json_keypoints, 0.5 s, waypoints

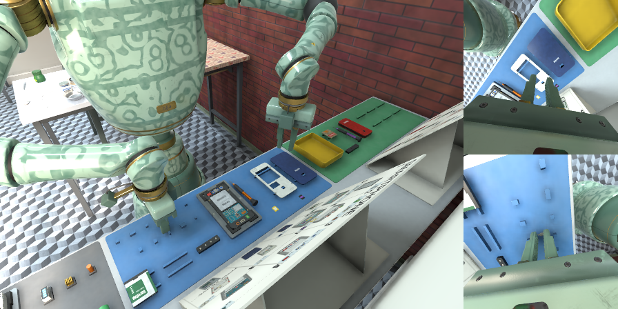R 395 -156 12, 1 -1 -100, -100 0 -1, 13. L 434 204 113, 1 0 -100, 87 50 1, 20. Base. Camera 793 -236 542, -62 45 -64, 59 80 -1
{"right": {"points": [394.0, -155.6, 132.1, 411.2, -156.3, 12.3, 378.2, -156.2, 12.0]}, "left": {"points": [433.1, 203.8, 232.5, 451.2, 213.7, 112.6, 416.7, 193.9, 112.4]}, "base": [0.0, 0.0, 0.000]}

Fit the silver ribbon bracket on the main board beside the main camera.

{"right": {"points": [393.6, -155.2, 136.1, 409.6, -155.9, 16.2, 379.6, -155.8, 16.0]}, "left": {"points": [433.5, 203.7, 232.5, 451.2, 213.9, 112.6, 416.8, 193.7, 112.4]}, "base": [0.2, 0.0, 0.000]}
